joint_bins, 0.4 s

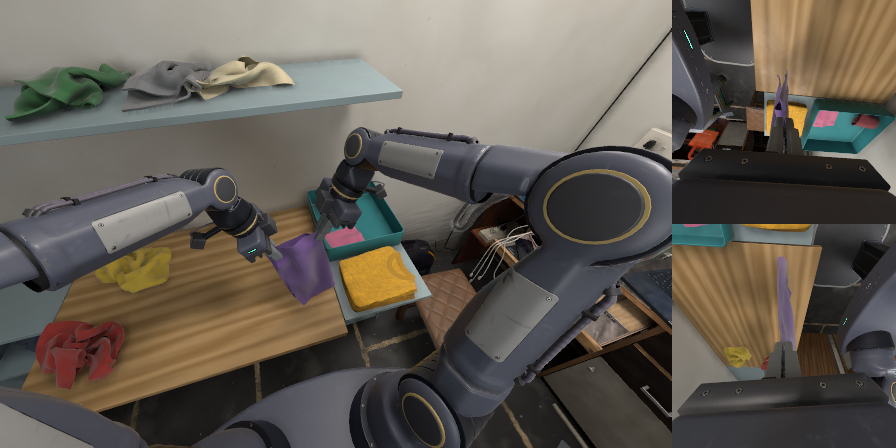R joints -15 14 -1 99 8 67 -88, 416 -88 1138, -2 46 -89, -99 -13 -5, 2. L joints -18 20 12 100 -7 59 124, 411 18 1109, 3 -32 -95, 100 4 2, 2. Torso joints 559. Base. Camera 49 -22 1572, 65 -19 -73, -28 -96 0

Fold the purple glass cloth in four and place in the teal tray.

143 115 123 140 150 129 117 0 104 136 127 109 108 159 154 0 128 128 128 128
